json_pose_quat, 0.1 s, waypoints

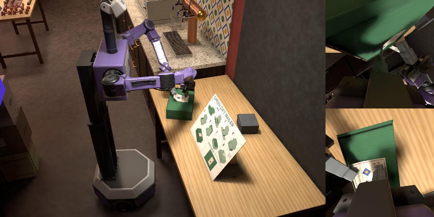R 503 84 110, -6 25 -97, 98 -17 -11, 0. L 420 101 116, 27 -85 -45, 74 -12 67, 0. Base. Camera 341 -1523 1279, 0 78 -62, 100 -2 -3
{"right": {"position": [0.503, 0.084, 0.110], "rotation": [0.119, -0.762, -0.634, -0.058], "gripper": 0.000}, "left": {"position": [0.420, 0.101, 0.116], "rotation": [0.511, 0.742, 0.420, -0.110], "gripper": 0.000}, "base": [0.000, 0.000, 0.000]}

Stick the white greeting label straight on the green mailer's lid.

{"right": {"position": [0.504, 0.084, 0.101], "rotation": [0.118, -0.765, -0.631, -0.060]}, "left": {"position": [0.419, 0.100, 0.116]}}
